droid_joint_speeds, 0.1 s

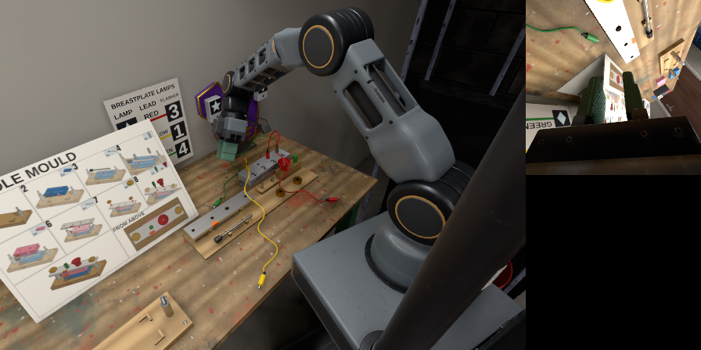R joints -14 43 82 31 73 -88, 515 209 159, -34 42 -84, -93 -5 36, 25. Torso joints 575. Base. Camera -120 401 618, 70 -34 -63, -45 -89 -2

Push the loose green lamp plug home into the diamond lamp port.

[-0.34, 0.05, 0.15, -0.49, -0.62, -0.29, 0.73, 0.000, 0.000, 0.000, 0.00]
